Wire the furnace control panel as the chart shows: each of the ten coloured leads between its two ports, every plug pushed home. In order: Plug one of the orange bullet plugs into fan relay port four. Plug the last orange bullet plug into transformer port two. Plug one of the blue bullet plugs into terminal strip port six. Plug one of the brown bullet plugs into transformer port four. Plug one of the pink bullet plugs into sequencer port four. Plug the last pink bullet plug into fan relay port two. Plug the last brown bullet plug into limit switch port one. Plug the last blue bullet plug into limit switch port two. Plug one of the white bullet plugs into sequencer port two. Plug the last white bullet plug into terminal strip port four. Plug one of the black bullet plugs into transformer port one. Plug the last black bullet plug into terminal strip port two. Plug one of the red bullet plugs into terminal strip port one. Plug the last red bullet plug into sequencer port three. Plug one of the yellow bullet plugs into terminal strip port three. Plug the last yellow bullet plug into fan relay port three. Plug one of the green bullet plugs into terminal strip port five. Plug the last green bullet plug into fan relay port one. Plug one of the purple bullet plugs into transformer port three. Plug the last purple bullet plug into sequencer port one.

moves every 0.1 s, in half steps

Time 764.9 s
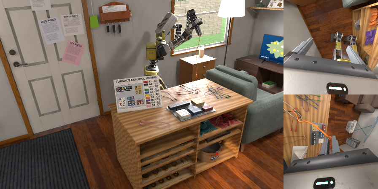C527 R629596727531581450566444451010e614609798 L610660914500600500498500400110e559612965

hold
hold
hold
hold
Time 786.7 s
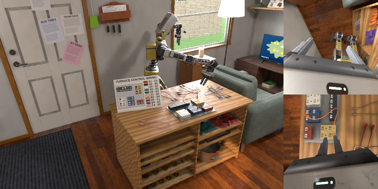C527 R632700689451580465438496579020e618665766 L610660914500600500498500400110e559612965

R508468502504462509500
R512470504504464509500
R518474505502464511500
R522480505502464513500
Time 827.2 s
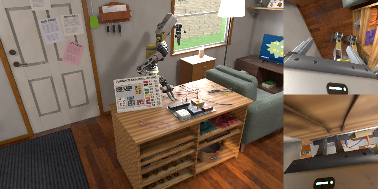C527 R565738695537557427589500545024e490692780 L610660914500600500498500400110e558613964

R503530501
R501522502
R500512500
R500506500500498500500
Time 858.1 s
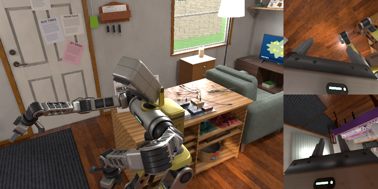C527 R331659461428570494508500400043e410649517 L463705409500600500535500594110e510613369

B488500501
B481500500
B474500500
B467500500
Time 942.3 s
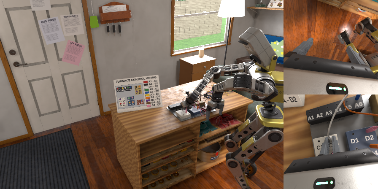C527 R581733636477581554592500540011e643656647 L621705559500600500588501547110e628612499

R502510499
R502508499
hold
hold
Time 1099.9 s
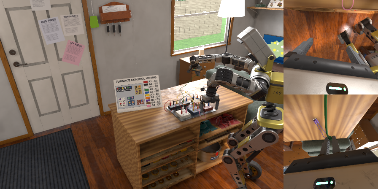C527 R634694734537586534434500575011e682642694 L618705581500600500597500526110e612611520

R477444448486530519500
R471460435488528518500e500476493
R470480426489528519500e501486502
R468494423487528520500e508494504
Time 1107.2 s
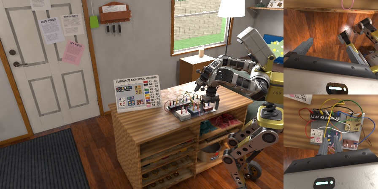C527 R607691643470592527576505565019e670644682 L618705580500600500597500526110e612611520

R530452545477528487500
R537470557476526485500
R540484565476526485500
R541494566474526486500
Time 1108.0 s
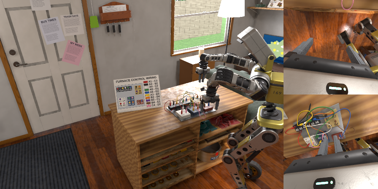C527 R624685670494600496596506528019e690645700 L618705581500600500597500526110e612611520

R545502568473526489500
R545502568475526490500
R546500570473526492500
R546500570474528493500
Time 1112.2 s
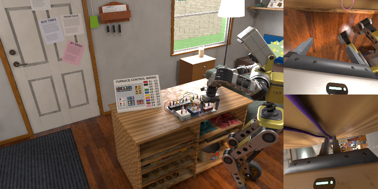C527 R666742732439557445567500426013e726677704 L618705580500600500597500526110e612611520

hold
R500502500
hold
R504502492
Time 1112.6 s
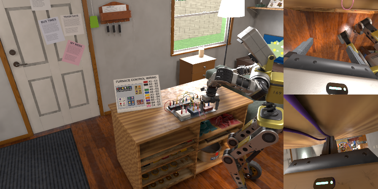C527 R666742732439557445567500426002e726678704 L618705580500600500597500526110e612611520

R513500477
R517500472
R513502480
R505502489500498500521
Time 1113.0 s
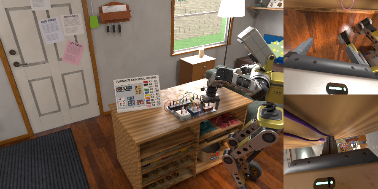C527 R668742728439557445567500426002e736675705 L618705580500600500597500526110e612611520

hold
hold
hold
R495500496
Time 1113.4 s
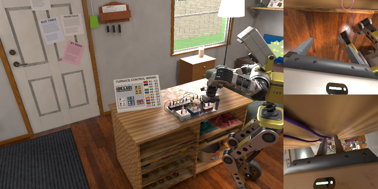C527 R668742727439557445568500426023e736675705 L618705580500600500597500526110e612611520

R486500486
R481500482
R482500483
R489500491
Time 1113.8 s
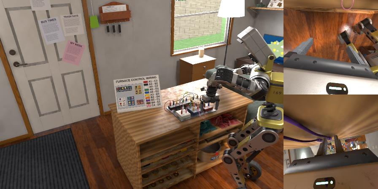C527 R665742724440557444568500426023e737675705 L618705581500600500597500526110e612611520

R495500496
hold
hold
R500500500500500500477
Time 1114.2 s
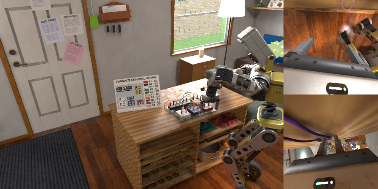C527 R664742723439557445568500426020e737675705 L618705581500600500597500526110e612611520

hold
hold
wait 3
R500500500500500500514
R500500500500500500506
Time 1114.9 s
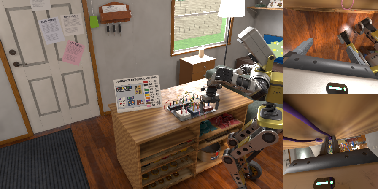C527 R664742723439557445568500426011e737675705 L618705581500600500597500526110e612611520

hold
hold
R499500498
R495500496
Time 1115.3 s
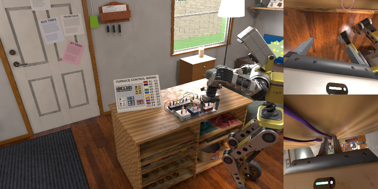C527 R664742723439557445568500426017e737675705 L618705581500600500597500526110e612611520

R495500496499500498483
hold
hold
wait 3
R499472498505496497500
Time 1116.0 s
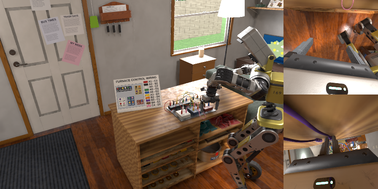C527 R664742723440557444568499426010e737675705 L618705581500600500597500526110e612611520

R499442498507488493500
R499428498514480488500
R497428495516474485500
R497428495518472483500
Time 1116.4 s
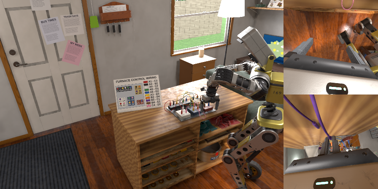C527 R663730722450565443575500434010e739667707 L618705581500600500597500526110e612611520

R495428496521472484500
R495428496522472486500
R497428495520470487500
R496428493521470488500
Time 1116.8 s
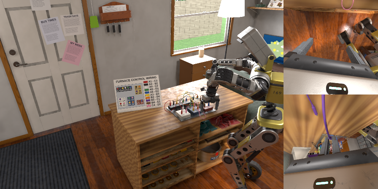C527 R662712721472580447589500454010e736660709 L618705581500600500597500526110e612611520

R493428493524472489500
R491428489523472492500
R486430486523470492500
R480434477524470493500
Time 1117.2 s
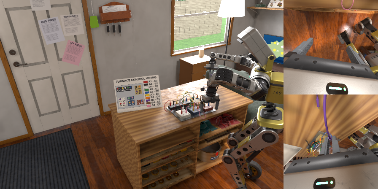C527 R660697719489590458597500474010e731655710 L618705581500600500597500526110e612611520

R474440472524472493500
R469452463524472496500
R460466454525472498500
R454482449525472498500e455488496
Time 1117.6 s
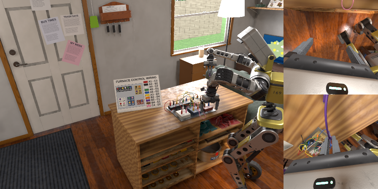C527 R655687712498596472600500492010e723652710 L618705581500600500597500526110e612611520

R453494447524470501500e452486496
R452500445526470502500
R452500445524472503500
R452498445525472505500
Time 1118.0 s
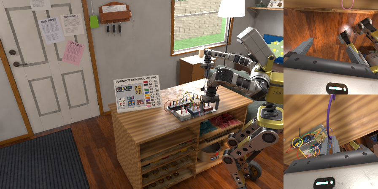C527 R643685699501600493599500517010e712650709 L618705581500600500597500526110e612611520

R452500445523472506500
R452502445524472508500
R452500445524472508500
R451500444524472511500
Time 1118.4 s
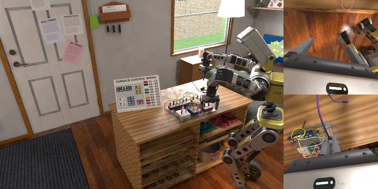C527 R633685687496599511593500537010e701649705 L618705581500600500597500526110e612611520

R452502445522470512500
R453512447522470512500
R455522450520472513500
R462538458520472516500e476512485
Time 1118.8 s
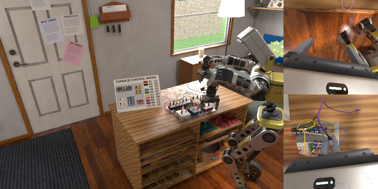C527 R623688676483595525582500557010e692650701 L618705580500600500597500526110e612611520

R471552467520472516500e491518494
R481564479519472518500e501526497
R488570486518472519500
R493572493517472518500
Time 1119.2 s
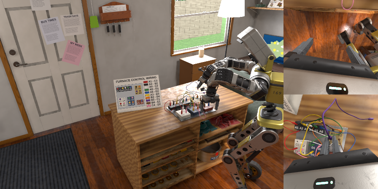C527 R618701670464587533569500573010e692655700 L618705580500600500597500526110e612611520

R496576493514474517500
R497584495509484511500
R499588498e504538492
R500572500
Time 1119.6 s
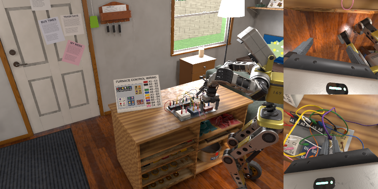C527 R617719669454582534559500581010e695664700 L618705581500600500597500526110e612611520

R500550500
R502530499
R500516500
R500506500
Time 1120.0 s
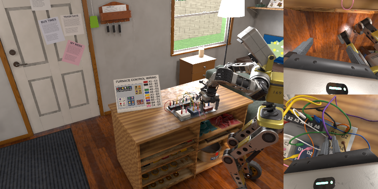C527 R617726669454582534559500580010e695668699 L618705581500600500597500526110e612611520

R500504500
hold
R500500500
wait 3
R500500500
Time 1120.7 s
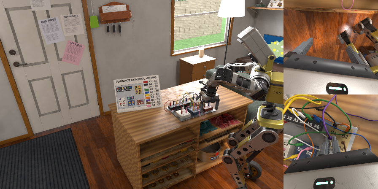C527 R618727669454582534559500580010e695668699 L618705581500600500597500526110e612611520

R500506500
R499512498
R498510494
R497502488
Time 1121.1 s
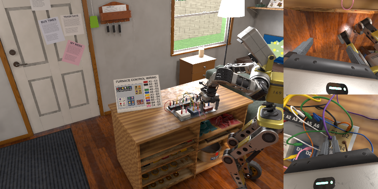C527 R617729669454582534559500580010e694669698 L618705581500600500597500526110e612611520

R496500486
R497500488
R499500491
R501500497
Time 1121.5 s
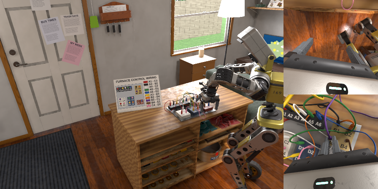C527 R617729666454582534559500580010e693670697 L618705581500600500597500526110e612611520

R503500508
R504500517
R503500515
R502500511
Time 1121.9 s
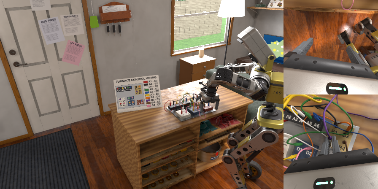C527 R617729669454582534559500580010e694669698 L618705581500600500597500526110e612611520

hold
hold
hold
R500498500
hold
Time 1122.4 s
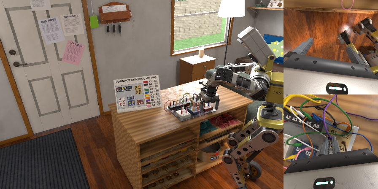C527 R617729669454582534559500580010e695669698 L618705581500600500597500526110e612611520

R498504501
R498510501
R500518500
R500524500e496502498
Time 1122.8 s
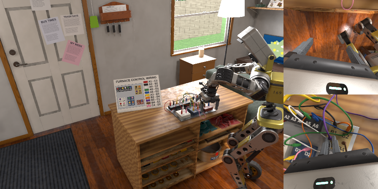C527 R617730669454582535559500580010e695670698 L618705580500600500597500526110e612611520

R500530500e498506497
R500534500
R502528499
hold
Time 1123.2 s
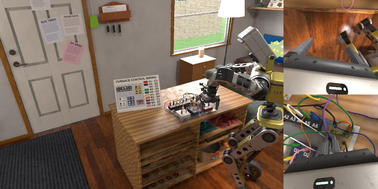C527 R617731669452580536560500580010e694670698 L618705580499600500597501526110e612611520

R502520499
R500512500
R500510500
hold
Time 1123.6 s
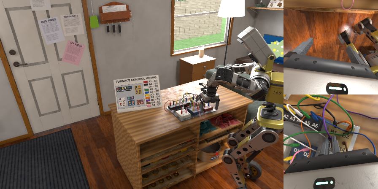C527 R617731669453581535559500580010e694670698 L618705580500600500597500526110e612611520

hold
hold
R500500500500500500500
hold
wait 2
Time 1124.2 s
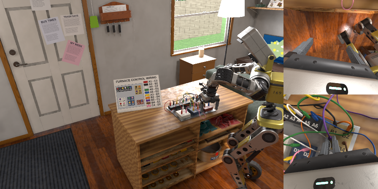C527 R617731669453581535559499580010e695670698 L618705581500600500597500526110e612611520

R500502500500500500514
R500502500500500500509
hold
hold
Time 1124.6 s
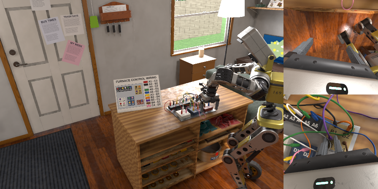C527 R617732669453581535559499580019e695670698 L618705581500600500597500526110e612611520

R503486498499500498500
R512456490496500498500
R521424484
R524404482e503458515
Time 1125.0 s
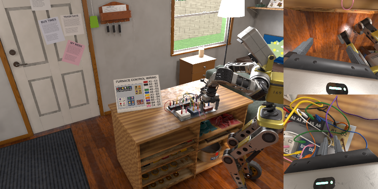C527 R620720667454582534559500580019e695667700 L618705581500600500597500526110e612611520

R525396483500498500500e503450515
R523394487499494503500e507448514
R521398496499488503500
R519404507500476507500
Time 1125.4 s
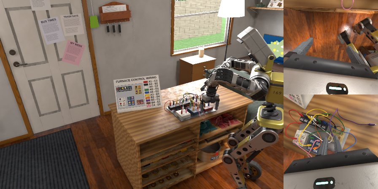C527 R625698665450581530553502584019e698656703 L618705580500600500597500526110e612611520

R518416524501468509500
R523438552507464503500
R526460572514466496500
R529480579521470488500
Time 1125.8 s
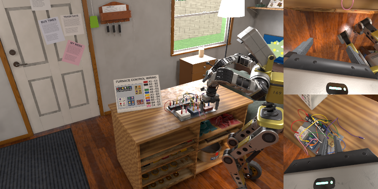C527 R630686677443579522530496595019e716649710 L618705581500600500597500526110e612611520

R527494578524476482500
R525500574523480477500e537480505
R525500570523484473500
R524500566521488470500
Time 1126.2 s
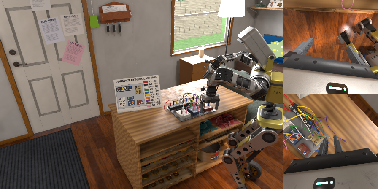C527 R636685693454584528514475596019e725646711 L618705581500600500597500526110e612611520

R523502559520490468500
R520500556518492466500
R519500554516492466500
R518500553512494463500
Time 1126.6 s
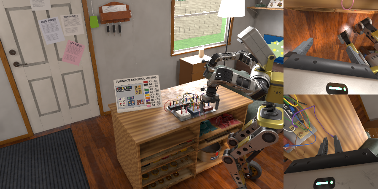C527 R640686705474589536500462593019e723643711 L618705580500600500597500526110e612611520

R519502550512494463500
R516506547511494462500
R517512544509496463500
R515520541506494462500
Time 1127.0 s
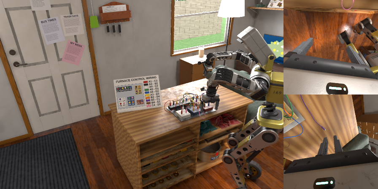C527 R644687715497591542484458589019e716642710 L618705581500600500597500526110e612611520

R514530536505494463500
R510538529503494462500
R507542522502492463500e453502488
R505546516499490462500
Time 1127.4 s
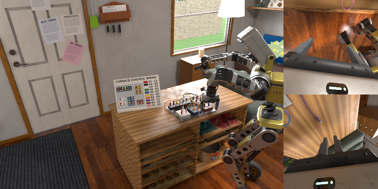C527 R646696721520587544468463587019e707643708 L618705581500600500597500526110e612611520

R505546511500490464500
R503548508497490463500
R502546506497488463500
R503546505497486463500
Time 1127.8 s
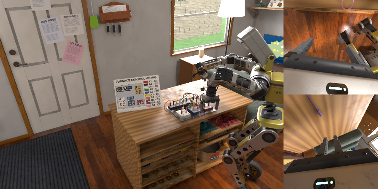C527 R647706723540579545452476584019e696647703 L618705581500600500597500526110e612611520

R502548506496486464538
R501548504494486466500
R502550503495484467500
R502554503496484469500
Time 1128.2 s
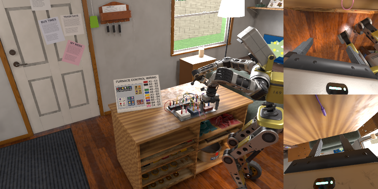C527 R647717724555569548439494579057e686654697 L618705581500600500597500526110e612611520

R499558503498488475500
R500562500498494487500
R500556500
R500538500
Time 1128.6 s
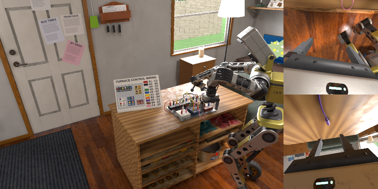C527 R647728724559564549436500576057e680663690 L618705581500600500597500526110e612611520

R499522498
R500510500
hold
hold
